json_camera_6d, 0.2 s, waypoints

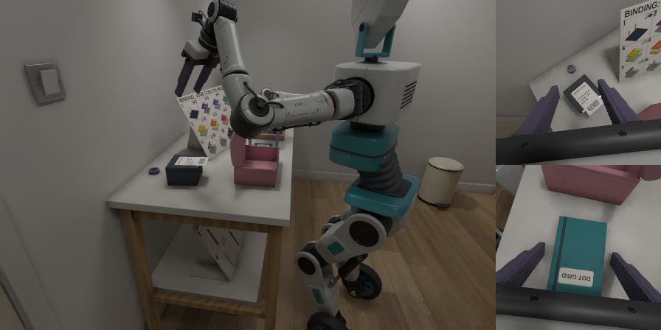R 74 -86 1296, -6 99 -8, -99 -5 10, 118. L -192 -242 862, -49 58 65, 58 -35 74, 70. Base. Camera 1289, 1 -91 -42
{"right": {"position": [0.074, -0.086, 1.296], "rotation": [-0.092, -0.088, -0.992, -0.994, -0.053, 0.097], "gripper": 0.118}, "left": {"position": [-0.192, -0.242, 0.862], "rotation": [-0.658, -0.734, 0.169, 0.575, -0.346, 0.741], "gripper": 0.070}, "base": [0.000, 0.000, 0.000]}

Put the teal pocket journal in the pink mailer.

{"right": {"position": [0.074, -0.085, 1.296], "rotation": [-0.094, -0.089, -0.992, -0.994, -0.054, 0.099], "gripper": 0.078}, "left": {"position": [-0.192, -0.242, 0.862], "rotation": [-0.658, -0.734, 0.169, 0.575, -0.346, 0.741], "gripper": 0.070}, "base": [0.000, 0.000, 0.000]}
